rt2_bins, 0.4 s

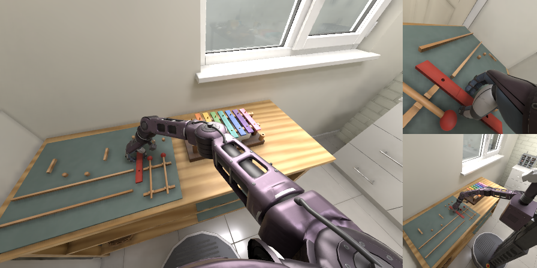R 521 185 22, -1 3 -100, -5 100 3, 33, tips 12 17 105, 20 62 105, 5 62 105, -8 34 55, -18 33 50. Base. Head -13 47. Camera 129 -18 548, 66 -15 -73, -22 -97 0

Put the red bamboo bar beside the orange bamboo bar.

0 128 128 127 128 128 128 182 128 133 128 128 125 128 128 124 128 128 128 128 128 128 128 128 128 128 128 128
